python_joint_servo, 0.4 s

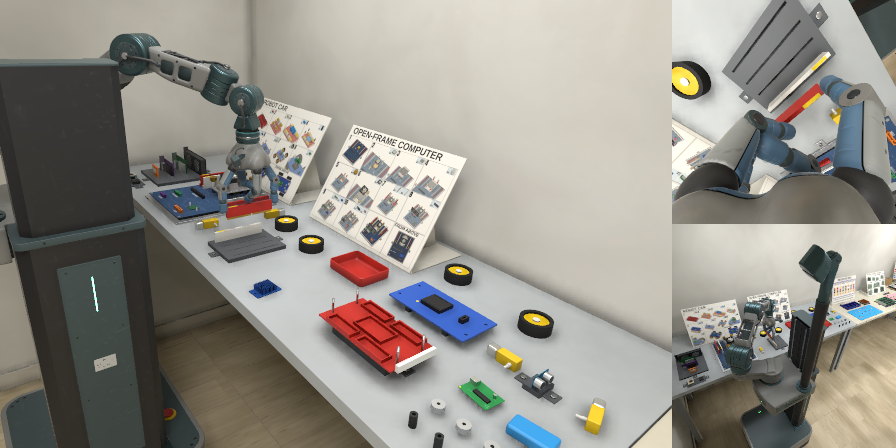R joints 23 113 48 67 1 64 -137, -145 -409 98, -1 0 -100, 100 0 -1, 0, tips 0 8 145, 73 0 160, 0 -22 99, -73 0 161. Torso joints 588. Base. Camera -1248 165 558, 73 -57 -39, -60 -80 5
arm.servo_j([0.409, 1.964, 0.836, 1.172, 0.009, 1.126, -2.383])
arm.gripper.move(0.000)
arm.move_thumb(0.000, 0.008, 0.145)
arm.move_index(0.073, 0.000, 0.160)
arm.move_middle(0.000, -0.022, 0.099)
arm.move_ring(-0.073, 0.000, 0.161)
torso.move(0.588)
base.move(0.000, 0.000, 0.000)

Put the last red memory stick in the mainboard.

arm.servo_j([0.260, 1.871, 0.843, 1.180, 0.009, 1.114, -2.143])
arm.move_thumb(0.000, 0.010, 0.144)
arm.move_index(0.054, 0.000, 0.161)
arm.move_middle(0.000, -0.024, 0.099)
arm.move_ring(-0.054, 0.000, 0.162)
torso.move(0.589)
